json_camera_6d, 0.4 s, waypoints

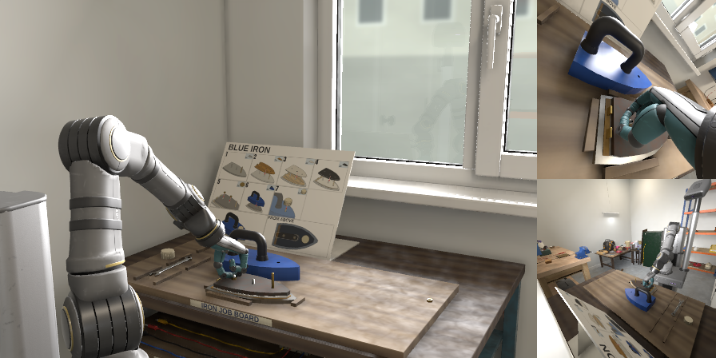R -79 220 1278, 0 98 21, 91 -9 41, 0, tips 16 35 89, 16 42 91, 6 37 54. Base. Camera 498, -1 -98 -19
{"arm": {"position": [-0.079, 0.220, 1.278], "rotation": [-0.422, -0.195, 0.885, 0.906, -0.087, 0.413], "gripper": 0.000, "thumb": [0.016, 0.035, 0.089], "index": [0.016, 0.042, 0.091], "middle": [0.006, 0.037, 0.054]}, "base": [0.000, 0.000, 0.000]}

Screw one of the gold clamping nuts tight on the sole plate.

{"arm": {"position": [-0.078, 0.219, 1.277], "rotation": [-0.423, -0.194, 0.885, 0.906, -0.088, 0.414], "gripper": 0.015, "thumb": [0.014, 0.020, 0.091], "index": [0.014, 0.059, 0.092], "middle": [0.005, 0.037, 0.061]}, "base": [0.000, 0.000, 0.000]}
